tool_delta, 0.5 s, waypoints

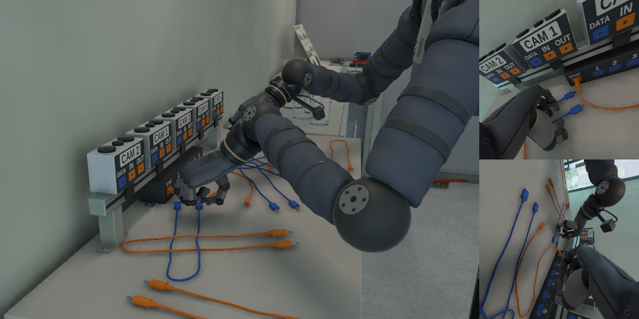R -3 307 1051, -63 75 18, -27 0 -96, 12, tips 18 28 106, 17 66 108, 7 43 74, -10 40 66, -21 39 59. L -74 379 862, -7 98 17, 100 5 8, 8, tips 17 -31 106, 18 -63 108, 6 -44 74, -10 -40 66, -22 -39 60. Base. Camera 397, 0 31 95, 100 -1 0

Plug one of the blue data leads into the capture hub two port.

R500500500500500500499t500500500i500500500m500500500r500500500l500500500 L498497523t500500500i499500499m500500500r500500500l500500500 B500500500
